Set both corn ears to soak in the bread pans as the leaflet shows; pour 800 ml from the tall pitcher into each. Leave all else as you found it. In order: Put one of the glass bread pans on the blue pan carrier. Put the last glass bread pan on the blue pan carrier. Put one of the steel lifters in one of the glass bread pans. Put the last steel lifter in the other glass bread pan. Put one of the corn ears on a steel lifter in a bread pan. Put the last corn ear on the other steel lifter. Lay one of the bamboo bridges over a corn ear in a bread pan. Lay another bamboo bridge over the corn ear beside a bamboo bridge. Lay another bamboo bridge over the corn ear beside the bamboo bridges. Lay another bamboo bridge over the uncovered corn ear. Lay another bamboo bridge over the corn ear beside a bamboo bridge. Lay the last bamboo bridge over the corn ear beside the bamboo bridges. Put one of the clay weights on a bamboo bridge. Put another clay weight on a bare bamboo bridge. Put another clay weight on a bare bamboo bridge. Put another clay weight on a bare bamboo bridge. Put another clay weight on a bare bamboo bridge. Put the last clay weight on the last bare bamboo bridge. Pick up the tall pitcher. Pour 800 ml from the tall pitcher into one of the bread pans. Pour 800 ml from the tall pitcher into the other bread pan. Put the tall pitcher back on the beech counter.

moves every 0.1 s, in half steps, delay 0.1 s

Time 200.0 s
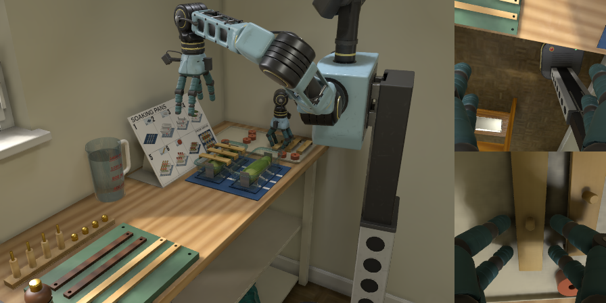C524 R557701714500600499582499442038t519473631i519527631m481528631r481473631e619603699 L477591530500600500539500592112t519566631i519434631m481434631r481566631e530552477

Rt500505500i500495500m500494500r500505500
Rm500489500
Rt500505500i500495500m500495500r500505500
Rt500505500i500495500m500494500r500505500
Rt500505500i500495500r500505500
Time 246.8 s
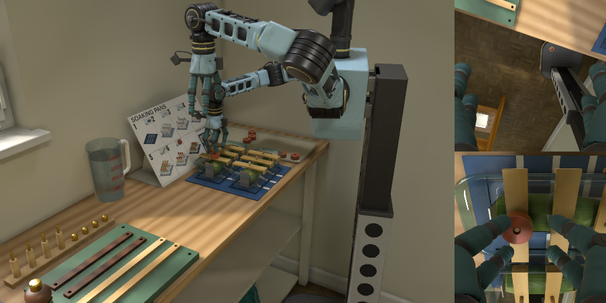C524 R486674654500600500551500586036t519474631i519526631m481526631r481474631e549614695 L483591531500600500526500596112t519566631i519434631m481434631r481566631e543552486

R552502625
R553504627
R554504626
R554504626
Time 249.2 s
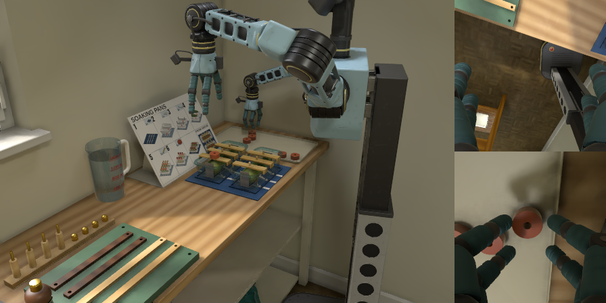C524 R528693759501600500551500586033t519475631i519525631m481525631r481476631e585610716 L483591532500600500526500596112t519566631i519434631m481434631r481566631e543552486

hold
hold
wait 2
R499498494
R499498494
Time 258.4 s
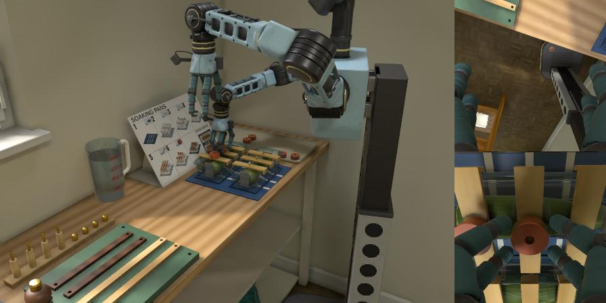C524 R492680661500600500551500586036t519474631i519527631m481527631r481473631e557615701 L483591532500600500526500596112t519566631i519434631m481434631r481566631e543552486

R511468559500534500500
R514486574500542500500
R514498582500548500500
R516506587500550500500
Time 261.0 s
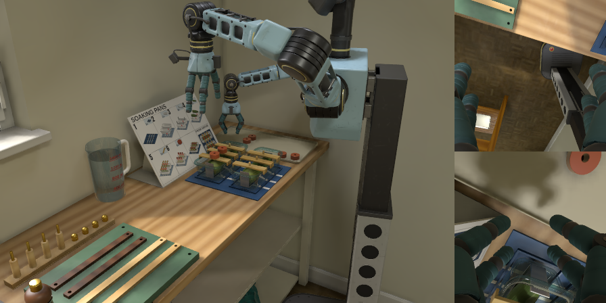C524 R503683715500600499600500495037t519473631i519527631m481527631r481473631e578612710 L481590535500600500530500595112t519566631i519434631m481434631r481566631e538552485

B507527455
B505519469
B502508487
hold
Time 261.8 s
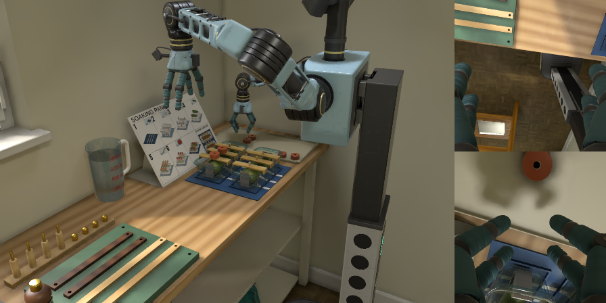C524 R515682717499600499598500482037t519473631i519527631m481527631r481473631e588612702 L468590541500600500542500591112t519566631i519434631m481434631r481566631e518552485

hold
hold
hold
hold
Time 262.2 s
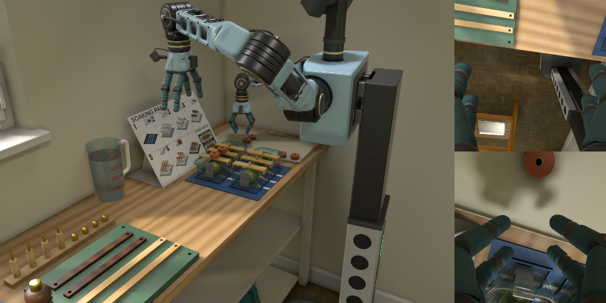C524 R514682716500600499598500482037t519473631i519527631m481527631r481473631e588612702 L467591540500600500542500591112t519566631i519434631m481434631r481566631e518552485

hold
hold
R502500501
R506506510500506500500
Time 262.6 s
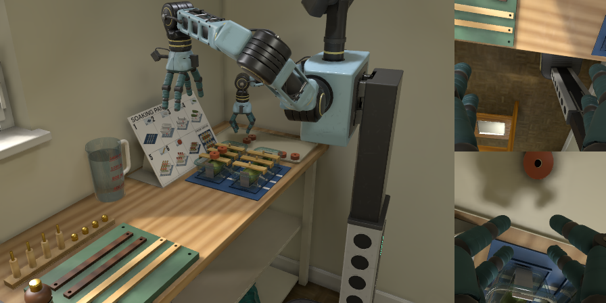C524 R514682716500600499598500482037t519473631i519527631m481527631r481473631e588612702 L467591540500600500542500591112t519566631i519434631m481434631r481566631e518552485

R510514522500514500500
R516526540500526500500
R522534554500534500500
R524540562502538501500
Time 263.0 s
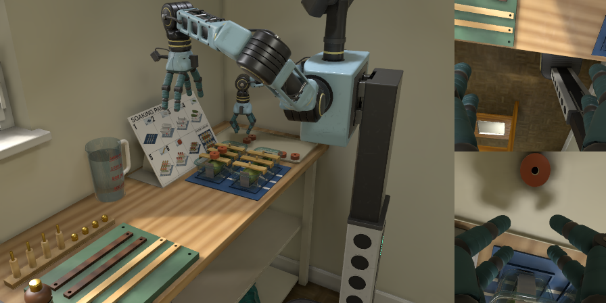C524 R515685719500600499597500475037t519473631i519527631m481527631r481473631e588612702 L467591540500600500542500591112t519566631i519434631m481434631r481566631e518552485

R524542562503538499500
R522536554503532499500
R518526541503526499500
R512514523
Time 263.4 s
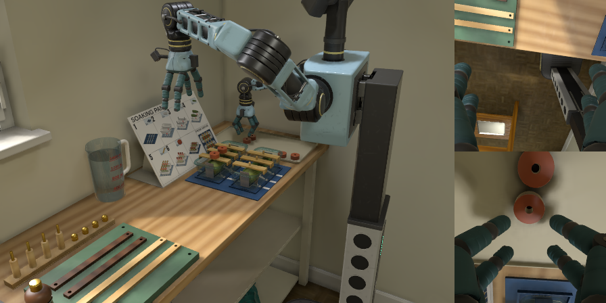C524 R519692730500600499590500455037t519473631i519527631m481527631r481473631e587615701 L467591540500600500542500591112t519566631i519434631m481434631r481566631e518552485

R506506510502508501500
hold
hold
R503498499500500500500
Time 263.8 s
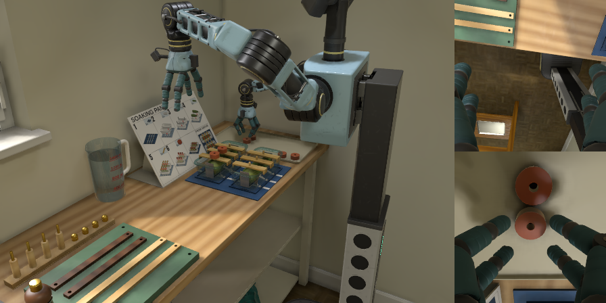C524 R520694733500600500586500449037t519473631i519527631m481527631r481473631e586615700 L467591540500600500542500591112t519566631i519434631m481434631r481566631e518552485

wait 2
R503514499
R503532499
R502544497
R501542498
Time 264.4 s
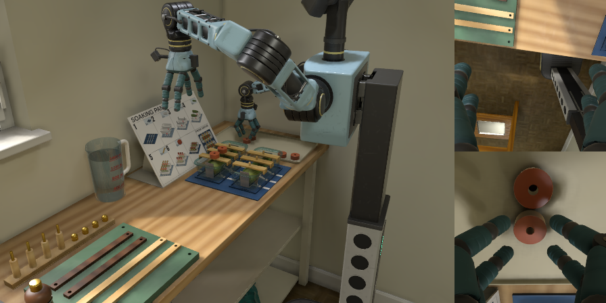C524 R520697733500600500586500449037t519473631i519527631m481527631r481473631e585616700 L468591540500600500542500591112t519566631i519434631m481434631r481566631e518552485

R503530499
hold
hold
Rt500505500i500495500m500494499r500505500
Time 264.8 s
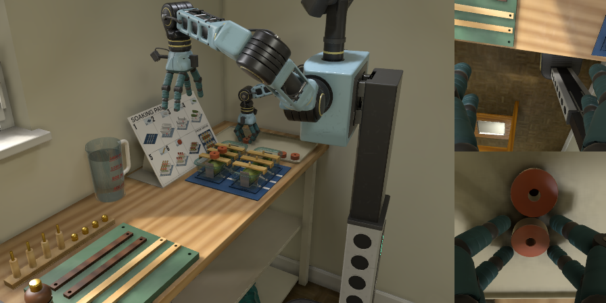C524 R520702733500600500586500449037t519473631i519527631m481527631r481473631e583619698 L467591540500600500542500591112t519566631i519434631m481434631r481566631e518552485

Rt500511500i500489500m500489499r500511500
R501498498t500509500i500492500m500492500r500508500
Rt500506498i500489497m500489497r500510497
Rt500513494i500477490m500476489r500523490
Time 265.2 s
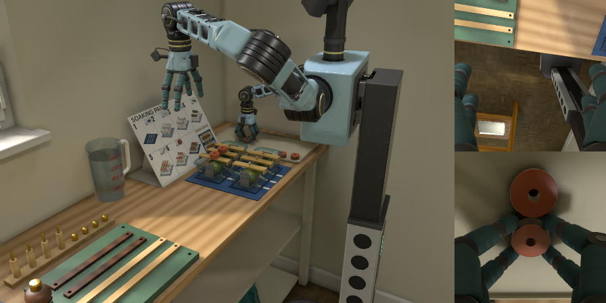C524 R520702733500600500586500449021t519482631i519519631m481520631r481480631e583619698 L467591540500600500542500591112t519566631i519434631m481434631r481566631e518552485

Rt500516492i500473486m500471485r500528486
Ri500478489m500474487r500525488
Rm500476488r500523489
hold
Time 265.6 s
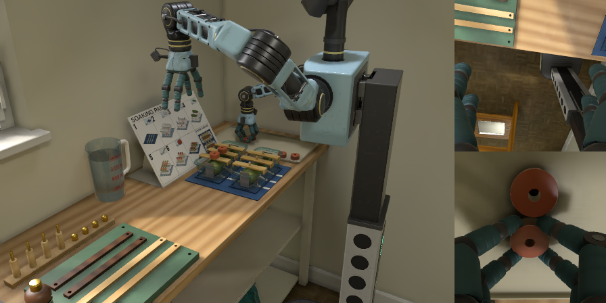C524 R520702733500600500586500449013t519485629i519514629m481515629r481484629e583619698 L467591540500600500542500591112t519566631i519434631m481434631r481566631e518552485

Rm500476488
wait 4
R502498497
hold
hold
hold
R501472498
R500446496500498500500
R496422484500490500500
R491416467500478500500t499515494i501478489m501474486r501525487
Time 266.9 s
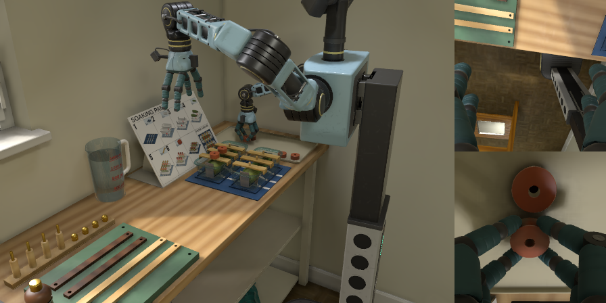C524 R520698733500600500586500449013t519485629i519514629m481515629r481485629e584617699 L467591540500600500542500591112t519566631i519434631m481434631r481566631e518552485

R486426453500466500500t499517492i501474486m501470483r501528484
R482446443498458499500t499520490i501471483m501467480r501532481
R480464440498454499500t499521489i501469481m501466478r501533479
R479476437498452499500r501533480
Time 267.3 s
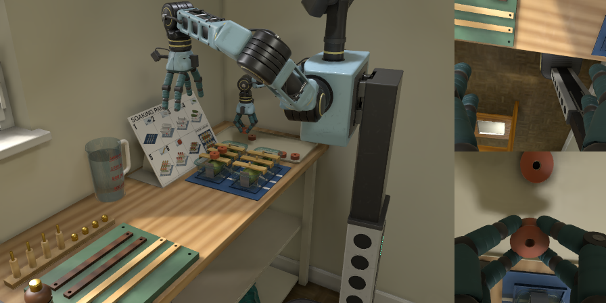C524 R518686726500600501593500464013t519485629i519514629m481515629r481485629e588613702 L468591540500600500542500591112t519566631i519434631m481434631r481566631e518552485

R479482437498452499500i501470481m501466478r501532480
R480484435500452500500
R480486435500452500500t499515493i501476487m501472484r501526486
R480486435500452500500t499513495i501480490m501476487r501522489
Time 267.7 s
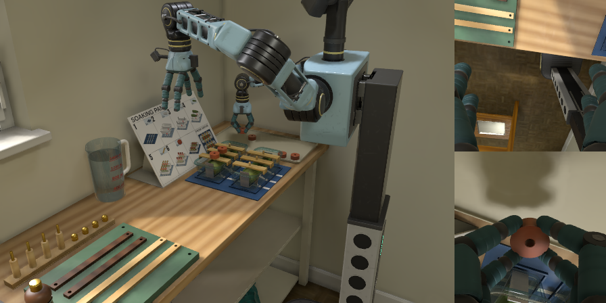C524 R514683716500600500600500491012t519485628i519514629m481515629r481485629e588612702 L467591540500600500542500591112t519566631i519434631m481434631r481566631e518552485

R479488437498452499500i501480490m501476487r501522489
R481488438498452499500i501480490m501475487r501522489
R481488438498454499500
R479486437499454502500
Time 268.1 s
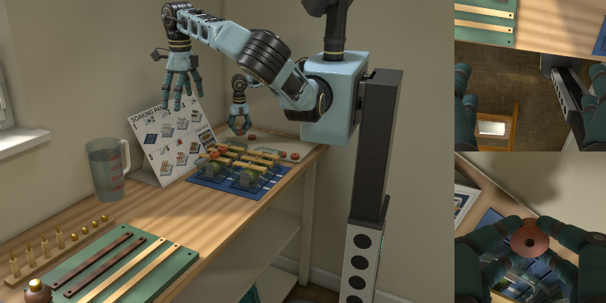C524 R510681705501600500598499519013t519485629i519514629m481515629r481485629e585612701 L467591540500600500542500591112t519566631i519434631m481434631r481566631e518552485

R479486437499452502500
R479486437500452500500
R481486438500452500500
R481486438500452500500
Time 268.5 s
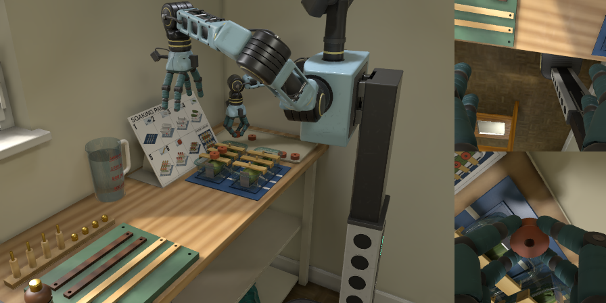C524 R506679695500600500589500546013t519485629i519514629m481515629r481485629e582613700 L467591540500600500542500591112t519566631i519434631m481434631r481566631e518552485

R481486438498454499500i501480491m501475488r501523489
R479486437498454499500i501480491m501475488r501523489
R479488437499454502500i501480490m501475487r501523488
R481488438499454502500i501480490m501475487r501523489
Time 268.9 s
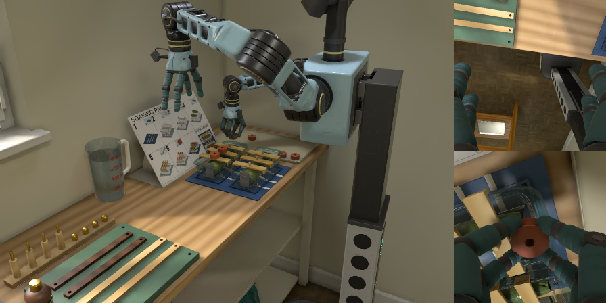C524 R503677685501600500573499568013t519485629i519514629m481515630r481485629e577613699 L467591540500600500542500591112t519566631i519434631m481434631r481566631e518552485

R484490447500460500500i501480490m501475487r501523489
R489490459500468500500i501480490m501475487r501523489
R493494475i501480490m501475487r501523489
Ri501480490m501475487r501523489
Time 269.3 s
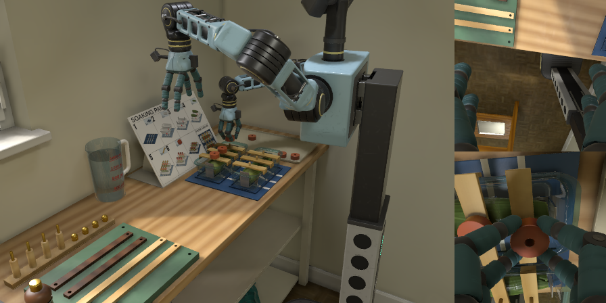C524 R499675675501600500555499584013t519485629i519514629m481515630r481485629e573613697 L467591540500600500542500591112t519566631i519434631m481434631r481566631e518552485

Ri501480490m501475487r501523489
Ri502480490m501475487r502523489
Ri502480490m502475487r502523489
Ri502480490m502475487r502523489
Ri502480490m502475486r502523488
R503498499500498500500i502480490m502475486r502523488
Ri502480490m502475486r502523488
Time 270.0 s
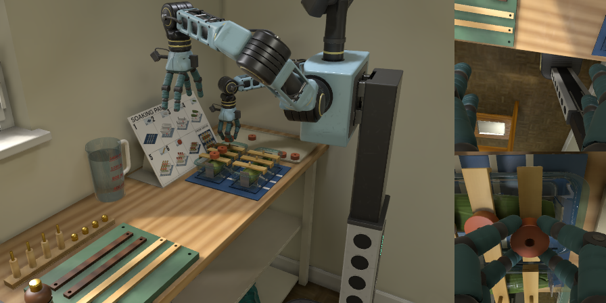C524 R499675674500600500552500586013t519485629i519514629m481515630r481485629e572613696 L467591540500600500542500591112t519566631i519434631m481434631r481566631e518552485

R502498501i502480491m502475487r502523489
Ri502480491m502475487r502523489
Ri502480491m502475487r502523489
R503500499i502480490m502475486r502523488
Ri502480490m502475486r502523488
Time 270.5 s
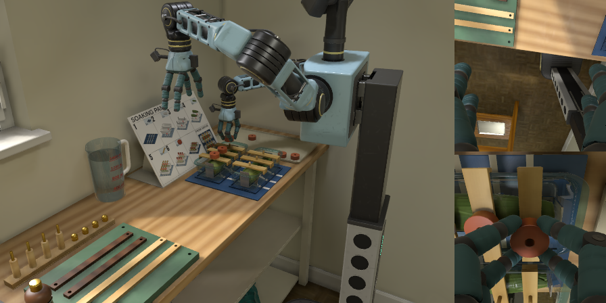C524 R499675674501600500551500586013t519485629i519514629m481515629r481485629e572613696 L467591540500600500542500591112t519566631i519434631m481434631r481566631e518552485

Ri502480490m502475486r502523488
R504504500i502480490m502475486r502523488
R506514501i502480490m502475486r502523488
R506522501499500502500t498513495i502480490m502475486r502523488
R506524501i502480490m502475486r502523488
R504524500i502480490m502475486r502523488
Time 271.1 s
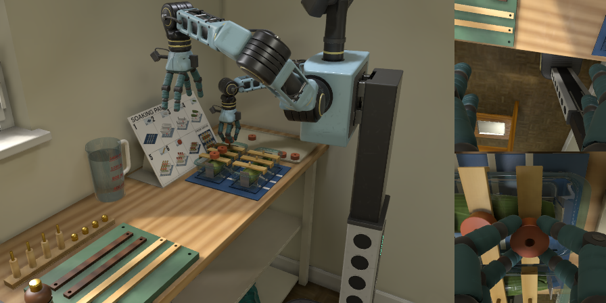C524 R499677674500600500551500586013t519484629i519514629m481515629r481485629e572614696 L467591540500600500542500591112t519566631i519434631m481434631r481566631e518552485

R503524499i502480491m502475487r502523489
R503520499i502480491m502475487r502523489
Ri502480491m502475487r502523489
Ri502480490m502475486r502523488
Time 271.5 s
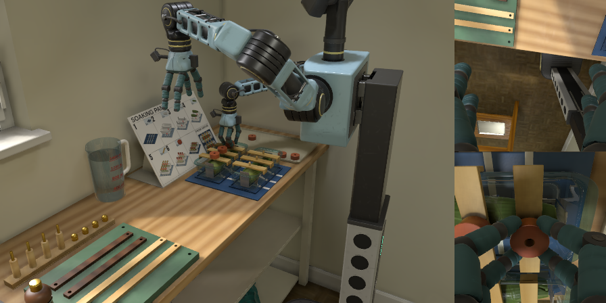C524 R500681674500600500551500586013t519484629i519514629m481515629r481485629e572615696 L467591540500600500542500591112t519566631i519434631m481434631r481566631e518552485

Ri502480490m502475486r502523488
Ri502480490m502475486r502523488
Ri502481490m502475486r502523488
Rt499510497i502485494m502480491r502518492
Rt500503499i501495498m501493497r501506498
R503500499t500499500i500501500m500501500r500499500
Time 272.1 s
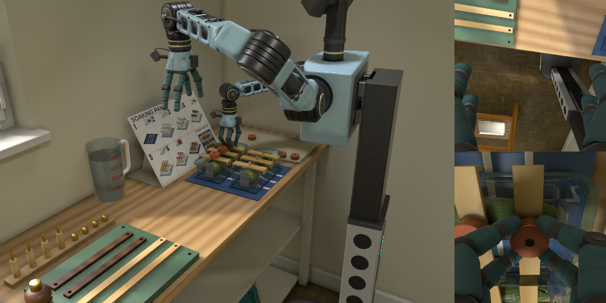C524 R500682674500600500551500586014t519484629i519514629m481515629r481484629e573616696 L467591540500600500542500591112t519566631i519434631m481434631r481566631e518552485

Rt500497500i500503500m500503500r500497500
Rt500495500i500505500m500505500r500496500
Rt500492501i500509501m500508501r500493501
Ri500511501m500508501r500492501
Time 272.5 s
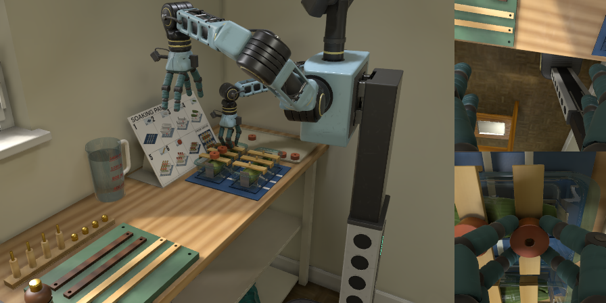C524 R500682674500600500551500586020t519481630i519517629m481518630r481481630e573616696 L467591540500600500542500591112t519566631i519434631m481434631r481566631e518552485

Ri500507501r500494501
R503494499i500503501m500503501r500497501
R503476499
R504458505
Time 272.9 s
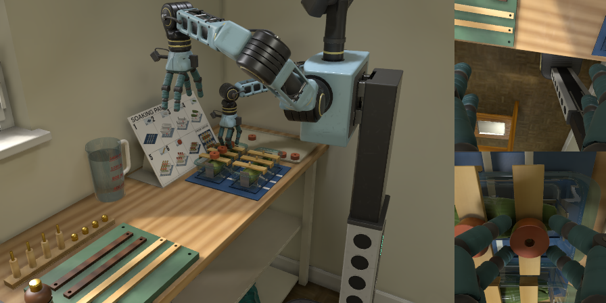C524 R500682674500600500551500586036t519474631i519526631m481526631r481474631e573616696 L467591540500600500542500591112t519566631i519434631m481434631r481566631e518552485

R513454529
R525464556
R537484588
R545500609
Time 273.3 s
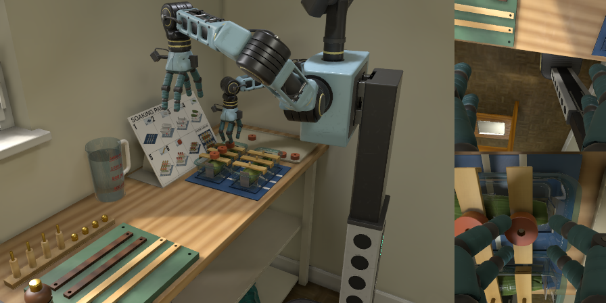C524 R501675678500600500551500586036t519474631i519526631m481526631r481474631e575613698 L467591540500600500542500591112t519566631i519434631m481434631r481566631e518552485

R551512620
R553518623
R553518623
R553518623
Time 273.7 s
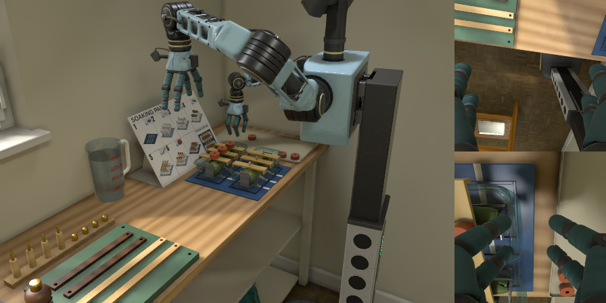C524 R509677697500600499551501586036t519474631i519526631m481526631r481474631e585611702 L467591540500600500542500591112t519566631i519434631m481434631r481566631e518552485

R553518623
R554518622
R554520622
R553522621
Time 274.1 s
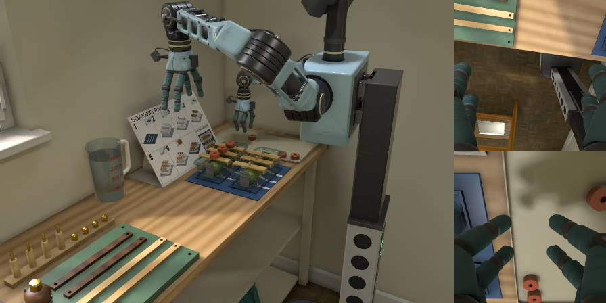C524 R517680718500600499551501586036t519474631i519526631m481526631r481474631e591609703 L467591540500600500542500591112t519566631i519434631m481434631r481566631e518552485

R548534616
R544546604
R531558571
R517560538
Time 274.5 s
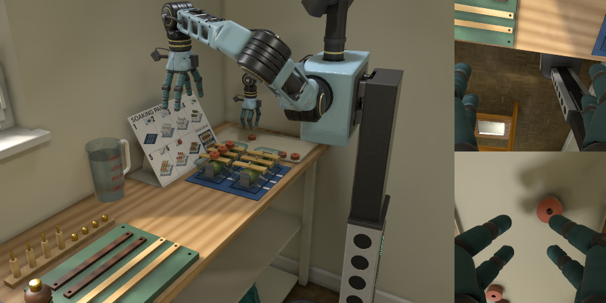C524 R525685738500600499551501586036t519474631i519526631m481526631r481474631e590611703 L468591540500600500542500591112t519566631i519434631m481434631r481566631e518552485

R507544511
R503524499
hold
hold
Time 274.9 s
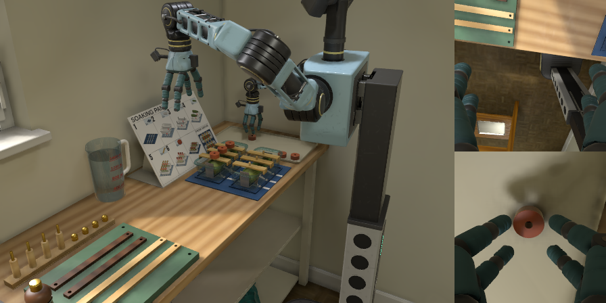C524 R527693743500600499551501586036t519474631i519526631m481526631r481474631e587614701 L467591540500600500542500591112t519566631i519434631m481434631r481566631e518552485

hold
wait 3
R499498497
hold
hold
